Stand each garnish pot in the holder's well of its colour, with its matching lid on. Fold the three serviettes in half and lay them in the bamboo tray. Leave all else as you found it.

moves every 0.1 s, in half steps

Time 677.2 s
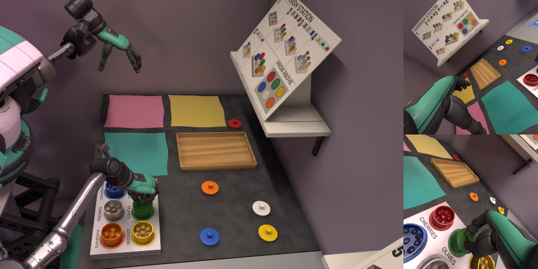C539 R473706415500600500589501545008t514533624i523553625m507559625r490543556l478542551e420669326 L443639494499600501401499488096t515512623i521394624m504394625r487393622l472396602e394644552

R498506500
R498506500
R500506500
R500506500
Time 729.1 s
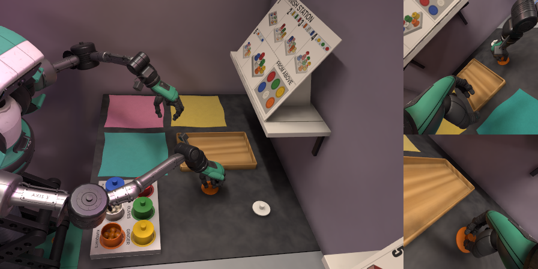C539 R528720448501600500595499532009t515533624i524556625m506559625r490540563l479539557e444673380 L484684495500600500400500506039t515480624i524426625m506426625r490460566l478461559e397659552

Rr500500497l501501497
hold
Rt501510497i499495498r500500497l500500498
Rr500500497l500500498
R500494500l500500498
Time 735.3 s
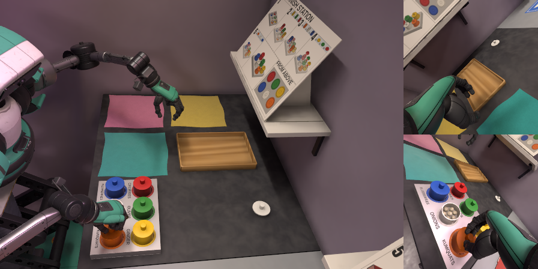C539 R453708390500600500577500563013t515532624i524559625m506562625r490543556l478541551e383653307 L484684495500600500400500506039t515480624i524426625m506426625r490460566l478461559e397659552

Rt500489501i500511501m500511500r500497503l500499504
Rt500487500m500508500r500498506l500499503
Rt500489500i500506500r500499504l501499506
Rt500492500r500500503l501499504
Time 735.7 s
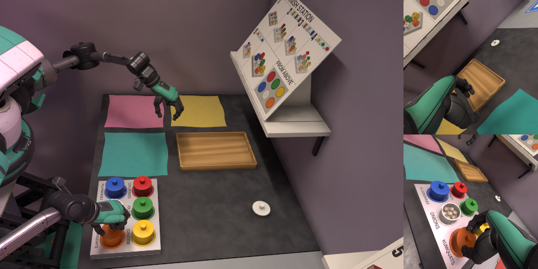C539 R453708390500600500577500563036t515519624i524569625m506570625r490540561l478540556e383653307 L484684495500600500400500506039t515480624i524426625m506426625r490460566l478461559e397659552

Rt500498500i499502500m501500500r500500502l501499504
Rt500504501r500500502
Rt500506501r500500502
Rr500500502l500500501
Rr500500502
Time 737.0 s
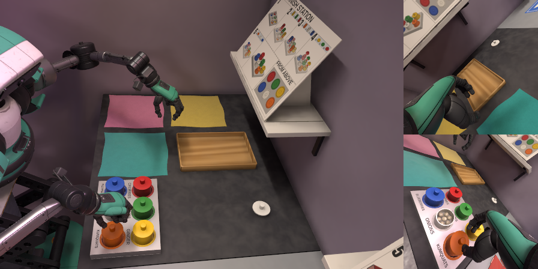C539 R457699391500600500578499562035t515522624i523572625m507572625r490540566l479539559e385654307 L484684495500600500400500506039t515480624i524426625m506426625r490460566l478461559e397659552

R579476531500516500500
R594484537500520500500e608544537
R593492539500520500500e604536546
R586496536500518498500 Le500494500
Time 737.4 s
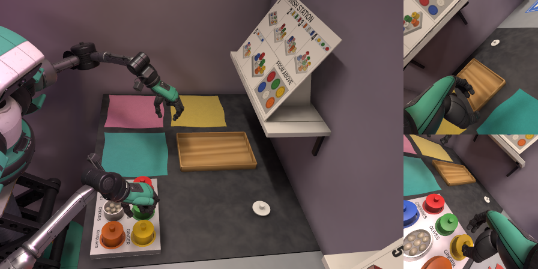C539 R475696399499600501586500551035t515522624i523572625m507572625r490540566l479539559e406662314 L484684495500600500400500506039t515480624i524426625m506426625r490460566l478461559e397660552

R584500534500518498500
R584502532500520498500
R584506532500520498500
R586506534500520498500
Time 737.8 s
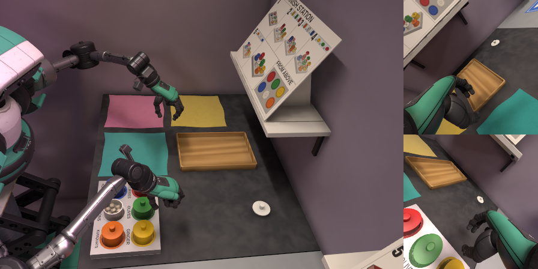C539 R492697406500600501592500539035t515522624i523572625m507572625r490540566l479539559e421667325 L484684495500600500400500506039t515480624i524426625m506426625r490460566l478461559e397659552

R586508534500520498500
R583508532500520498500
R583512532500520498500
R582514533500520498500
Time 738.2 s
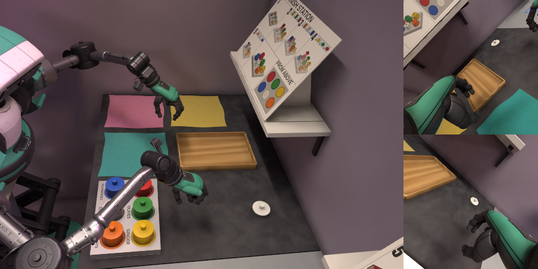C539 R510699413499600501597501526035t515522624i523572625m507572625r490540566l479539559e433669339 L484684495500600500400500506039t515480624i524426625m506426625r490460566l478461559e397659552

R567514527500516498500
R547510517500512498500
R525506506
hold
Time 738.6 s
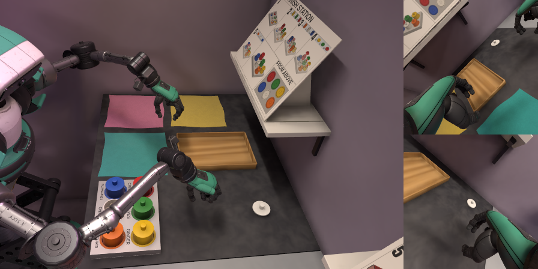C539 R518700416500600500598500519035t515522624i523572625m507572625r490540566l479539559e438669349 L484684495500600500400500506039t515480624i524426625m506426625r490460566l478461559e397659552

hold
hold
hold
hold
B504500500
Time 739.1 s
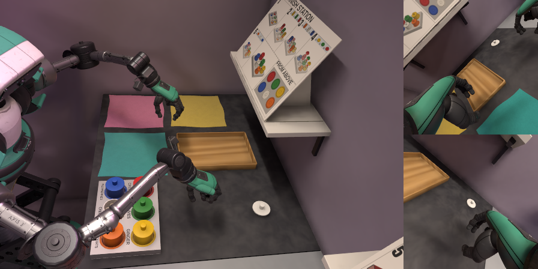C539 R518701416500600500598500519035t515522624i523572625m507572625r490540566l479539559e438669349 L484684495500600500400500506039t515480624i524426625m506426625r490460566l478461559e397659552

B510501500
B517502500
B523503499
B528504499
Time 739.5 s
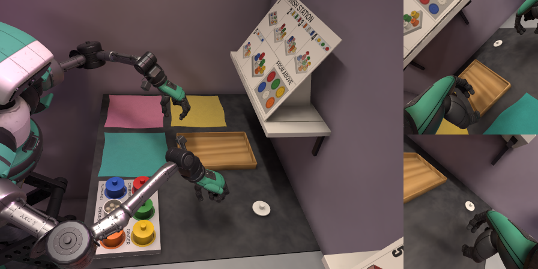C539 R526700418500600501598500519035t515522624i523572625m507572625r490540566l479539559e444669350 L492684497500600500400500506039t515480624i524426625m506426625r490460566l478461559e403659553

B532504499
B534504500
B534504499
B533505499
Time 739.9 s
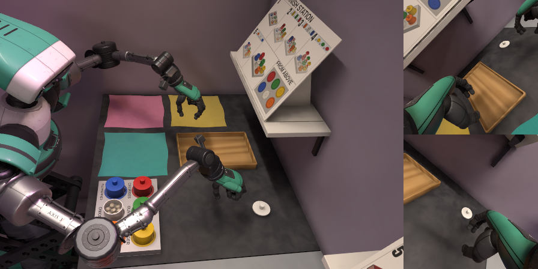C539 R540701421500600500598500518035t515522624i523572625m507572625r490540566l479539559e457669353 L506684500500600500400500506039t515480624i524426625m506426625r490460566l478461559e417659557

B530504499
B526503500
B520502500
B514502500
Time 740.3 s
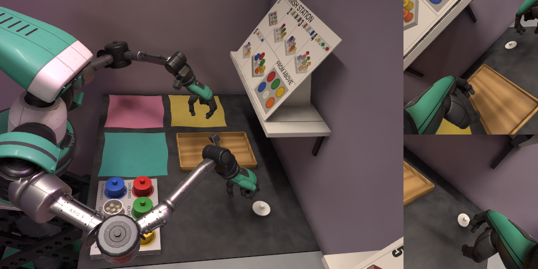C539 R550701423500600500598500518035t515522624i523572625m507572625r490540566l479539559e468669356 L516685502500600500400500506039t515480624i524426625m506426625r490460566l478461559e428659559

hold
R496496501
hold
hold
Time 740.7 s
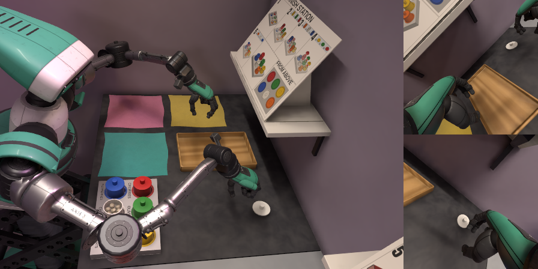C539 R550700423500600501598500518035t515522624i523572625m507572625r490540566l479539559e469669356 L516684502500600500400500506039t515480624i524426625m506426625r490460566l478461559e429659560

hold
hold
hold
hold
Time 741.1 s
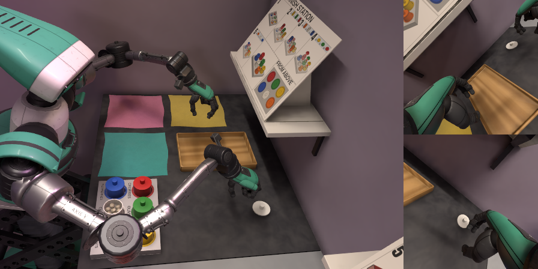C539 R550701423500600500598500518035t515522624i523572625m507572625r490540566l479539559e470669356 L516684503500600500400500506039t515480624i524426625m506426625r490460566l478461559e429659560

R513504504500502500500
R531510507500504500500
R546516513500506500500
R553520516500508500500
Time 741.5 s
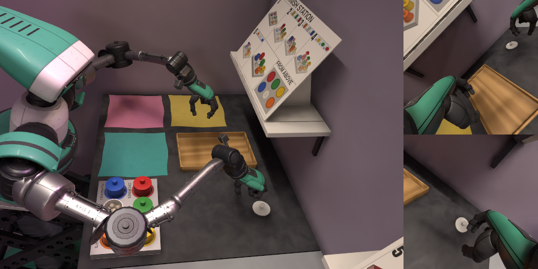C539 R557703425500600501599500515035t515522624i523572625m507572625r490540566l479539559e472669361 L516684503500600500400500506039t515480624i524426625m506426625r490460566l478461559e429659560

R553522514498506500500
R548524511498506498500
R542524510
R538526509
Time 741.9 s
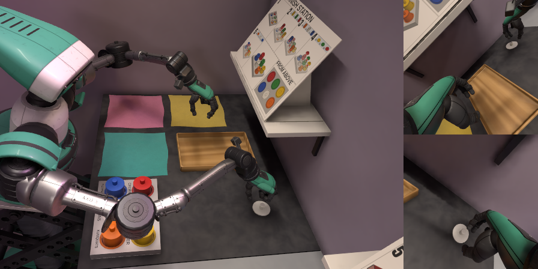C539 R567708428499600500599501512035t515522624i523572625m507572625r490540566l479539559e475668372 L516684503500600500400500506039t515480624i524426625m506426625r490460566l478461559e429659560

R533526507
R527526506
R519522503
R510516501
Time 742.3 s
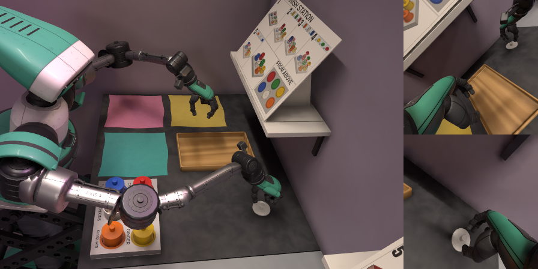C539 R572713429500600500599500512035t515522624i523572625m507572625r490540566l479539559e476669379 L516684503500600500400500506039t515480624i524426625m506426625r490460566l478461559e429659560

R504508499
hold
hold
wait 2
R502510502t500501500i500499500m500499500
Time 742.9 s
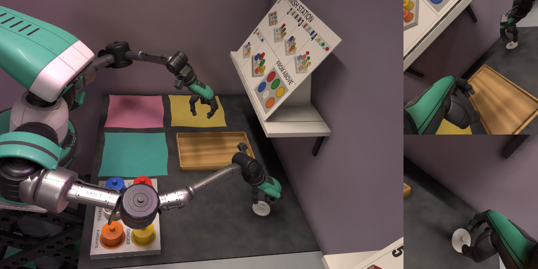C539 R572714429500600500599500512035t515522624i523572625m507572625r490540566l479539559e476669380 L516684503500600500400500506039t515480624i524426625m506426625r490460566l478461559e429659560

R503522504t500502500i500498500m500498500
R501526504t500504500
R500522500t500502500
R500516500t500502500i500499500m500499500
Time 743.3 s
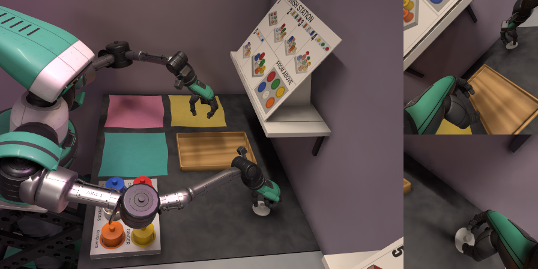C539 R573719429500600500599500512030t515525624i523570625m507570625r490540566l479539559e476671381 L516684503500600500400500506039t515480624i524426625m506426625r490460566l478461559e429659560

R500514500t500507498i500496499m500496499r500500498l500500499
Rt500501500i500499500m500499500r500501500l499500500
Rt500505499i500498500m500498500r500500499l500500499
Rt500496501i500501501m500501501r500500501l500500501
Ri501501501
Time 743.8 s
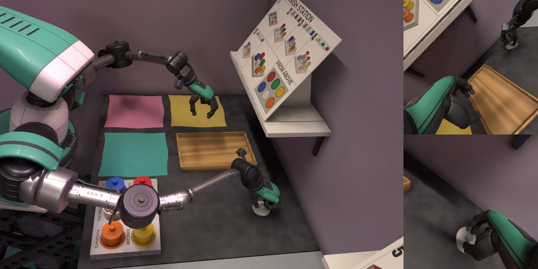C539 R573720429500600500599500512025t515527624i523568625m507568625r490540565l478539559e476671382 L516684503500600500400500506039t515480624i524426625m506426625r490460566l478461559e429659560

Rt500499501i501499500m500498500
Rt500504500i500495500m500495500
Ri500494500
Rt500505500i500495500m500495500
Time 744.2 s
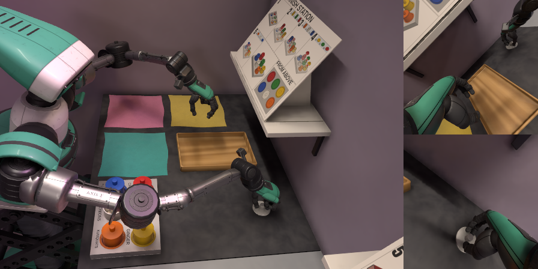C539 R573720429500600500599500512019t515529624i524563626m507564625r490540566l478539560e476671382 L516684503500600500400500506039t515480624i524426625m506426625r490460566l478461559e429659560

Rt500504500i500494500m500495500
Rt500503500i500494500m500495500
Rt500504500i500494500m500495500
Rt500505500i500494500m500497500
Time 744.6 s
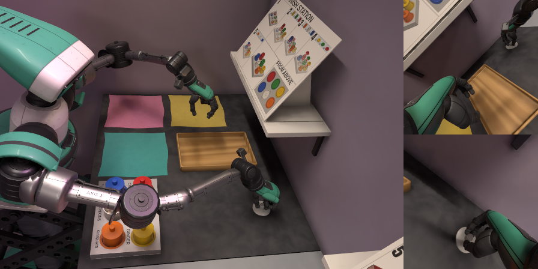C539 R573720429500600500599500512011t515532625i524557626m507559626r490540566l478539560e476671382 L516684503500600500400500506039t515480624i524426625m506426625r490460566l478461559e429659560

Rt500499500i500494500m500500499
Rt500504499i499497499m499497499
Rt501510497i498496498m499494498r500500498l501500498
Rt501516495i498495497m499492497r500500497
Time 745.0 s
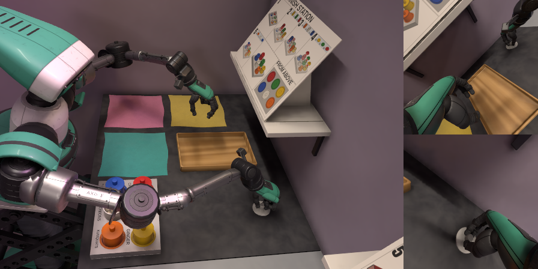C539 R573720429500600500599500512009t515532625i524555626m506558626r490540565l479539559e476671382 L516684503500600500400500506039t515480624i524426625m506426625r490460566l478461559e429659560

Rt502516495i499494497l501500497
Rt501510497i499496498m500495498r500500497l501500497
Rr500500497
Rr500500497l501500498
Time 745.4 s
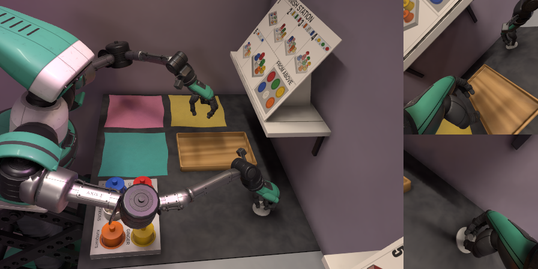C539 R573720429500600500599500512008t515533624i524555625m506558626r490540561l479539555e476671382 L516684503500600500400500506039t515480624i524426625m506426625r490460566l478461559e429659560

Rr500500497l500500498
hold
R500496500r500501497l500500498
R500492500
R498482500502500500500
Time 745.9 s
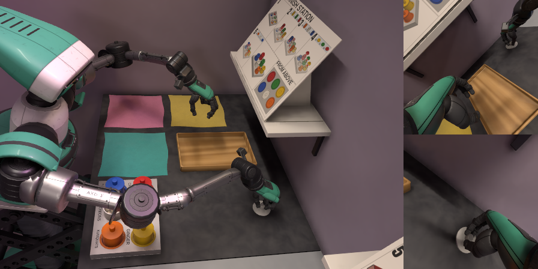C539 R573719429500600500599500512008t515533624i524555625m506558626r490541558l479539553e476671382 L516684503500600500400500506039t515480624i524426625m506426625r490460566l478461559e429659560

R496472499t500510497r500501499l500501499
R486460498
R473454496
R461454496r499501499l500501499
